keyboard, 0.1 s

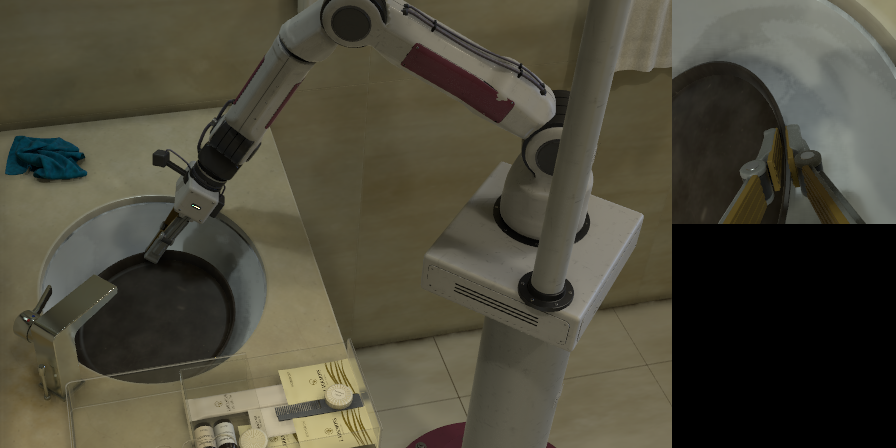R -280 1386 1511, -54 83 -15, -7 14 99, 6. Camera 2131, 2 65 76, 100 -4 0

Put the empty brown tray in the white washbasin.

> f6 x6
